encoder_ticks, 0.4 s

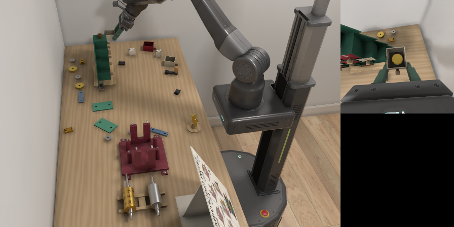R joints 49 60 49 34 49 -63, 583 -546 144, 59 -4 -81, -7 -100 0, 49. Torso joints 487. Base. Camera 627 1134 1097, -15 -73 -67, -98 19 2
2608,2732,2606,2434,2602,1330,49,487,0,0,2048

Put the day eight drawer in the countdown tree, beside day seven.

2608,2639,2765,2490,2559,1246,46,487,0,0,2048
